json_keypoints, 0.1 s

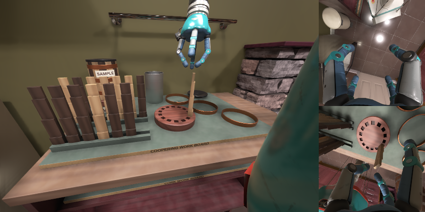R 320 -401 228, -12 24 -96, -90 -44 1, 19, tips 0 -16 123, 87 0 116, 0 16 122, -87 0 115. L 313 359 282, 1 -1 -100, -89 -46 0, 102, tips 0 58 123, 58 0 123, 0 -58 123, -58 0 123. Base. Head -46 26. Camera 140 -66 255, 62 -65 -43, -72 -69 0
{"right": {"points": [334.4, -429.4, 343.3, 336.8, -392.5, 227.5, 302.2, -409.6, 227.8], "thumb": [0.0, -15.7, 122.5], "index": [86.7, 0.0, 115.6], "middle": [0.0, 16.3, 122.0], "ring": [-86.6, 0.0, 115.5]}, "left": {"points": [312.1, 360.6, 402.0, 258.9, 331.4, 281.8, 367.2, 387.4, 282.1], "thumb": [0.0, 57.7, 122.9], "index": [57.6, 0.0, 123.2], "middle": [0.0, -57.6, 123.3], "ring": [-57.6, 0.0, 123.2]}, "base": [0.0, 0.0, 0.000], "head": [-0.807, 0.449]}

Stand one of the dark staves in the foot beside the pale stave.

{"right": {"points": [353.9, -410.9, 350.1, 364.8, -375.2, 234.3, 325.4, -385.1, 234.6], "thumb": [0.0, -16.9, 123.0], "index": [94.7, 0.0, 109.6], "middle": [0.0, 17.3, 123.0], "ring": [-95.2, 0.0, 110.1]}, "left": {"points": [312.6, 360.5, 401.6, 259.2, 331.2, 281.5, 367.8, 387.4, 281.7], "thumb": [0.0, 57.8, 122.6], "index": [58.0, 0.0, 123.9], "middle": [0.0, -58.0, 123.9], "ring": [-58.0, 0.0, 123.9]}}
